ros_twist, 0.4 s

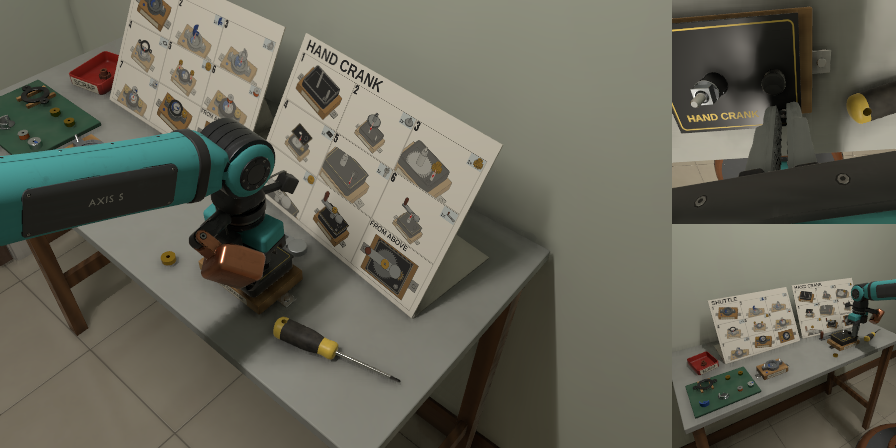R 536 132 864, 0 -1 -100, 48 -88 1, 7. Base. Camera 346 -488 1602, 34 62 -71, 88 -48 0

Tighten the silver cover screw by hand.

twist: {linear: {x: 0.000, y: 0.001, z: 0.001}, angular: {x: 0.00, y: 0.00, z: 0.04}}
gripper: {position: 0.022}
cmd_vel: {linear: {x: 0.000, y: 0.000}, angular: {z: 0.000}}
